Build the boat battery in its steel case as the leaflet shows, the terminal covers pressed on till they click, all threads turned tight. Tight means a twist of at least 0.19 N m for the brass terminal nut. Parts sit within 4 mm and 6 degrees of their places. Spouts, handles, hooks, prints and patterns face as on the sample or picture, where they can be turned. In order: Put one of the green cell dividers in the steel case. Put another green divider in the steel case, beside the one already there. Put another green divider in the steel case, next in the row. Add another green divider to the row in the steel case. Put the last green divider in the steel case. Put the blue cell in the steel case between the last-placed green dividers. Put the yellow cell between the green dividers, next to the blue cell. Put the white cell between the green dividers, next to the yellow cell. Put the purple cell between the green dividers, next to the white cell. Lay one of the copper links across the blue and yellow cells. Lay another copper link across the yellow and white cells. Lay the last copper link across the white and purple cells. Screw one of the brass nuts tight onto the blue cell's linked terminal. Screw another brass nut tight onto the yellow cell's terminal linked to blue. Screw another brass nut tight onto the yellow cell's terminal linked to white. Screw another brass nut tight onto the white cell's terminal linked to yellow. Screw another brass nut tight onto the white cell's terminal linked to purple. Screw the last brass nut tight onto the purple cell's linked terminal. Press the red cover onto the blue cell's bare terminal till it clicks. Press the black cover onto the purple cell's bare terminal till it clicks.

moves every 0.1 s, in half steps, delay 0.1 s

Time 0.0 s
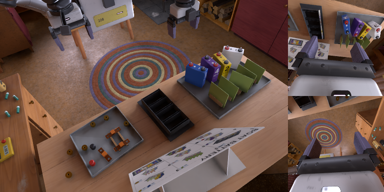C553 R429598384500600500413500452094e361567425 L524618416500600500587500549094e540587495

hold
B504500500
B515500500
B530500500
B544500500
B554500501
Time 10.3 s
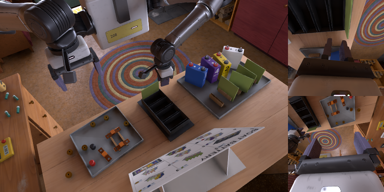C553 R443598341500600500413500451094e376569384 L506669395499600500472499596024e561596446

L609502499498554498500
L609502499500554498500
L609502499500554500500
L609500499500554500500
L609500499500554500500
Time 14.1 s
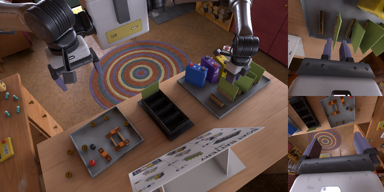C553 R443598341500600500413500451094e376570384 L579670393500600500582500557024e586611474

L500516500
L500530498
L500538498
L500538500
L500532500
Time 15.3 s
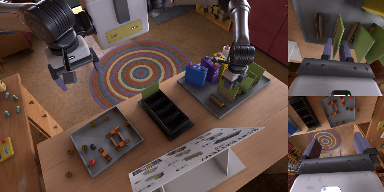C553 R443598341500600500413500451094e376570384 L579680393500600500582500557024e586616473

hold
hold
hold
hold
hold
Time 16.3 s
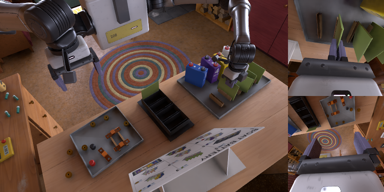C553 R443598341500600500413500451094e376570384 L579677393500600500582500557003e586614473

L445462491500470500500
L419478490500458500500
L402488491500450500500
L396492490500446500500e477474468
L397494488500444502500e472474461
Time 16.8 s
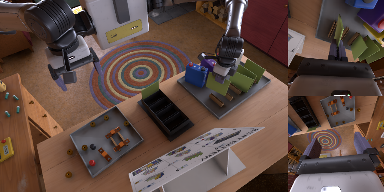C553 R443598341500600500413500451094e376570384 L562668391500600500561500579003e583608469

L397494488500444502500e468478457
L397494488500444500500e464478456
L395494488500444500500e461480453
L394494490500444502500e455478451
L397494488500444502500
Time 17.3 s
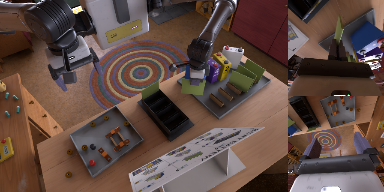C553 R443598341500600500413500451094e376570384 L534667388500600500514500599003e573601458

L397498488500444500500
L397500488500444500500
L401500489500446500500
L408502490500452502500e440482458
L426504493500460502500
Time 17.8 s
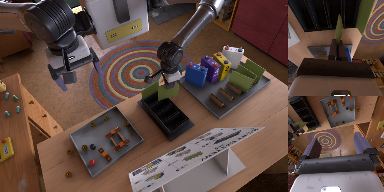C553 R443598341500600500413500451094e376569384 L507666386500600500464500593003e558596444

L448508496500472500500
L472508498500484500500
L488504498
L498502498500498500500
hold
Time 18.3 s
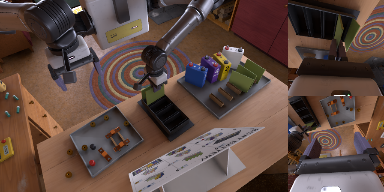C553 R443598341500600500413500451094e376570384 L494668384500600500444500583003e550595438

L502500500
hold
hold
L502498502
hold
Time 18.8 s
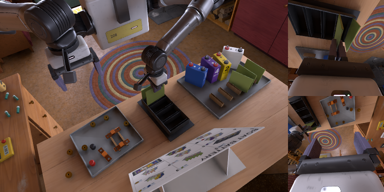C553 R443598341500600500413500451094e376570384 L494668384500600500444500583003e550595438

hold
hold
L498510498
L496520497
L498526500
L500524500
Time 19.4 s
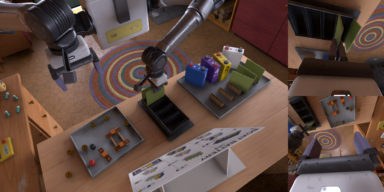C553 R443598341500600500413500451094e376570384 L494670384500600500444500583003e549596438

L500532500
L498546500
L497556504
L498558502
L494544499
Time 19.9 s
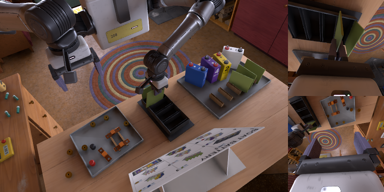C553 R443598341500600500413500451094e376570384 L495675385498600500444499583004e551599437

hold
hold
hold
L494514499
L498500500501500496500
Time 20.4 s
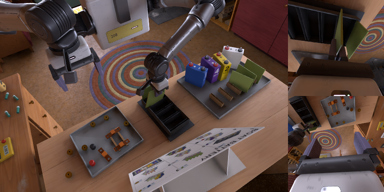C553 R443598341500600500413500451094e376570384 L495676385499600500444499583004e551600437

L500490500505500491500
L502482502508500485500
L504478503513500480500
L502480502516500478500
L500484500514500478500
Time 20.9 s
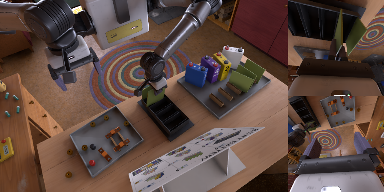C553 R443598341500600500413500451094e376570384 L496674385509599506444500583003e546597435

L500486500511500481500
hold
L500498500503500496500
hold
hold
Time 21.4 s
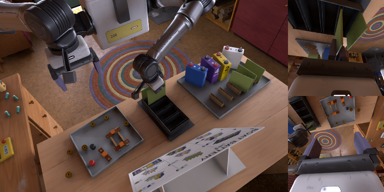C553 R443598341500600500413500451094e376570384 L496671385521597514443500582003e539595432

L500500500
hold
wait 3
L498512500
L498520500
L500524500
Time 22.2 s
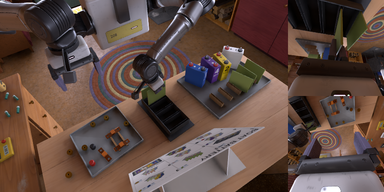C553 R443598341500600500413500451094e376570384 L496672385522597514443500582003e539595432

L500522500
L500528500e493510493
L500532500
L500532500
L500526500
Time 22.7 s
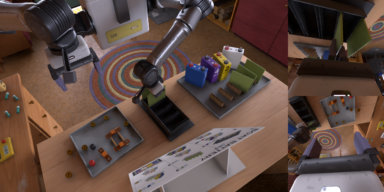C553 R443598341500600500413500451094e376570384 L495680385522597515443500583003e538600430

L500514500
hold
hold
L500500500500500500520
hold
hold
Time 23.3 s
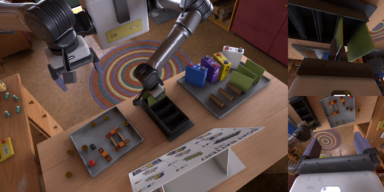C553 R443598341500600500413500451094e376570384 L495682385522597515443500582003e538601429

hold
hold
hold
hold
hold
L502474500
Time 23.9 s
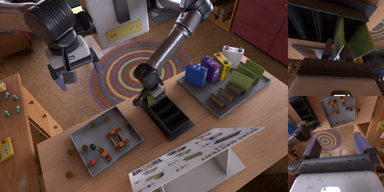C553 R443598341500600500413500451094e376570384 L495682385522597515443500582023e538601429

L504448501500502500500
L516438502502506502500
L533448507501512504500
L559466511503522507500
L582486517503530509500
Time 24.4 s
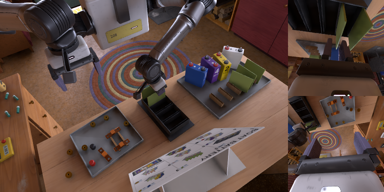C553 R443598341500600500413500451094e376570384 L500670386520597514449499586023e545594436

L594498519502534510500e575500550
L598500519502536510500
L598500519502536510500
L598502519503536509500
L598502519501536508500
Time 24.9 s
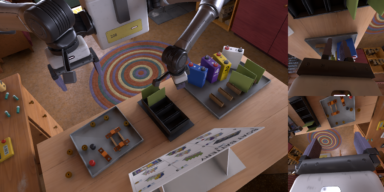C553 R443598341500600500413500451094e376570384 L526669391515598510480493598023e565596451

L596502519500536510500
L596500519500538510500e551514561
L598500519501538508500
L598500519499536508500
L598502519499536508500
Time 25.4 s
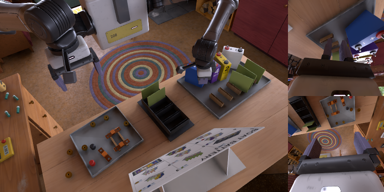C553 R443598341500600500413500451094e376570384 L550669396510599507511492599023e577600464

L597500517499538506500
L596500519499538506500e527514549
L598502519499538508500
L598502519497536508500
L590502518497534506500
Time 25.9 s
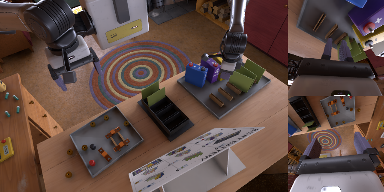C553 R443598341500600500413500451094e376570384 L576670401504600503545495589023e586605478

L581500514497532504500
L561502511497524504500
L541502508498516502500
L521500505
L506500501500504500500
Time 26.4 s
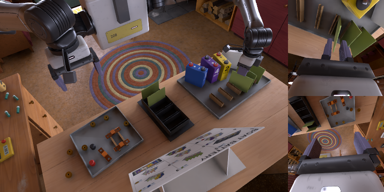C553 R443598341500600500413500451094e376570384 L595670404500600500565500576023e590610485

hold
hold
hold
hold
L500516500
L500530500
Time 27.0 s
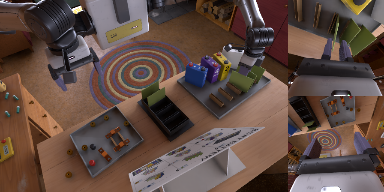C553 R443598341500600500413500451094e376570384 L596670404500600500566500575023e590611485

L500538500e499508492
L500536500e499506492
L500530500e501512494
L500524500
L500512500
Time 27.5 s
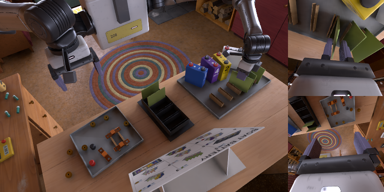C553 R443598341500600500413500451094e376570384 L596679404500600500567500575023e590613483

hold
hold
hold
L500500500500500500476
hold
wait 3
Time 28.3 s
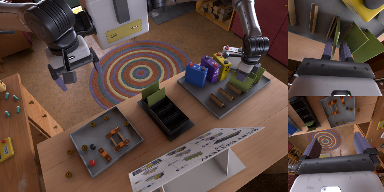C553 R443598341500600500413500451094e376570384 L596680404500600500566500575018e590614483

hold
hold
hold
L500496500
L498474500500498500500
L494452497
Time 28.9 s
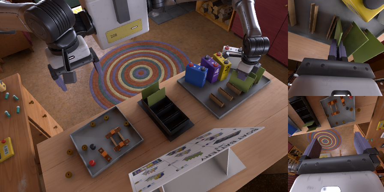C553 R443598341500600500413500451094e376570384 L596680404500600500566500575003e590614483

L481446493500492500500
L460456486500484502500
L437472478500474500500
L421486472500468500500
L411492470500464500500e481478463
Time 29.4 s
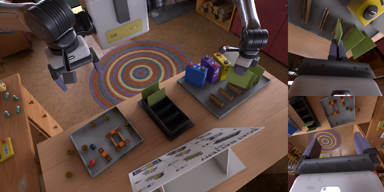C553 R443598341500600500413500451094e376570384 L586669401500600500554500584003e588608480

L410496470500464500500e478476460
L410496470500464500500
L410496470500464500500
L410494470500464500500
L410496470500464502500
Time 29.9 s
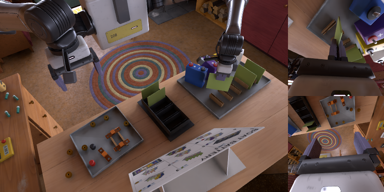C553 R443598341500600500413500451094e376570384 L564668394501600500527500596003e583604471

L410496470500462502500e465484450
L410496470500462500500e460480447
L410494468500464500500e456482447
L412496468500464500500e453484448
L411496470500464500500e449486448
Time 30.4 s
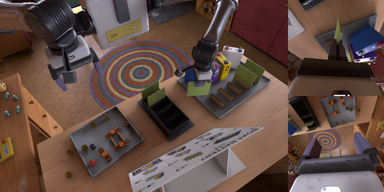C553 R443598341500600500413500451094e376569384 L539667386500600500493500600003e572599457

L410496470498464500500e447488449
L410498470498464500500e445490451
L411500470500464500500e441492450
L417502473500466502500e442494455
L427504477500470502500
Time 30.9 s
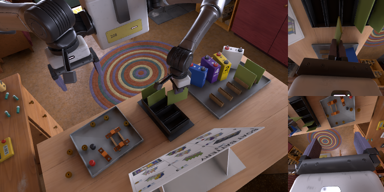C553 R443598341500600500413500451094e376569384 L515666378501600500460500592003e557596443

L446506482500478500500
L464508486500484500500
L481506493
hold
hold
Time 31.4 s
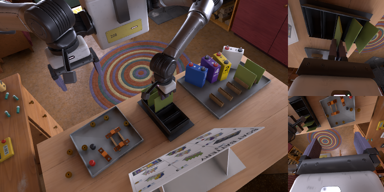C553 R443598341500600500413500451094e376569384 L502668373500600500444500583003e548597436

L502500500
L502502500
L502510500
L500520500
L500524500
L500524500
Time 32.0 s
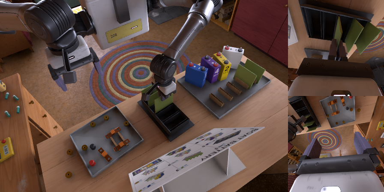C553 R443598341500600500413500451094e376569384 L502670373500600500444500583003e548598436

L500528500
L500532500
L500532500
L500526500
L500514500
